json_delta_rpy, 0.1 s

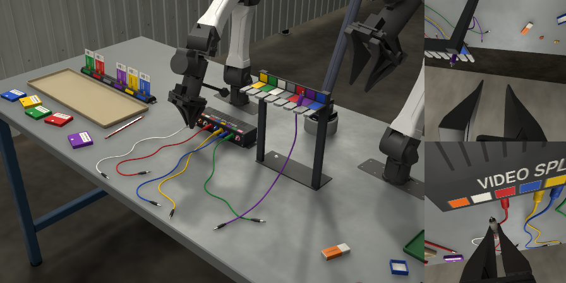R 330 -221 44, 42 5 -91, -8 100 2, 10. L 256 277 323, 70 -11 -71, 13 99 -2, 40. Camera 1131 826 769, -55 -66 -51, -76 65 -1

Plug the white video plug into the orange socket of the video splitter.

{"right": {"position": {"x": -0.7, "y": 0.1, "z": -0.2}, "rotation": {"roll": 0.1, "pitch": 0.1, "yaw": 0.1}, "grip": 0.06}}
